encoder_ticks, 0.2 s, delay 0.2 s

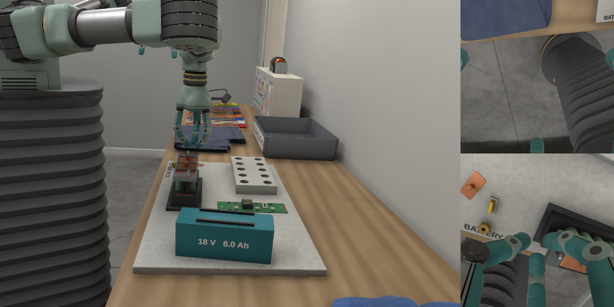R joints 102 52 -108 124 -117 95 -14, 406 -239 119, 0 0 -100, -55 -84 0, 16, tips 0 -17 147, 14 8 146, -14 8 147. L joints 115 28 -87 102 -109 124 -57, 441 104 330, 0 0 -100, 0 -100 0, 142, tips 0 82 147, 71 -41 147, -71 -41 147. Torso joints 393. Base. Camera 60 -1074 379, 46 83 -30, 88 -47 6
3211,2638,821,3462,717,3125,1887,16,0,-17,147,14,8,146,-14,8,147,3354,2367,1061,3205,813,3457,1403,142,0,82,147,71,-41,147,-71,-41,147,393,0,0,2048

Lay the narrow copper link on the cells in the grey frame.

3129,2458,845,3326,702,3087,1948,16,0,-17,147,14,8,146,-13,8,147,3354,2368,1062,3207,813,3457,1404,142,0,82,147,71,-41,147,-71,-41,147,393,0,0,2048
